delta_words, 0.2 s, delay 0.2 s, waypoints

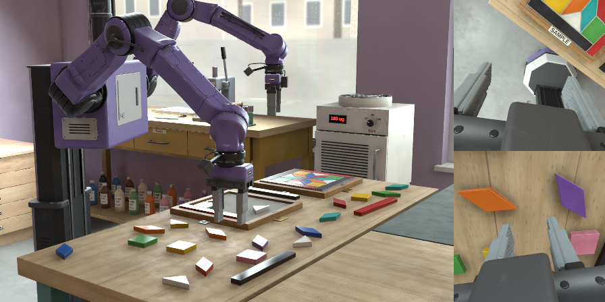R 4 383 1328, 0 100 1, 90 0 -43, 45. L 157 221 2057, 0 100 0, -22 0 -98, 94. Base. Camera 445, 0 17 99, 100 1 0

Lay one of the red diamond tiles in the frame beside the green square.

R left 38 down 3 near 113 ccw 6 L away 1 B500500501
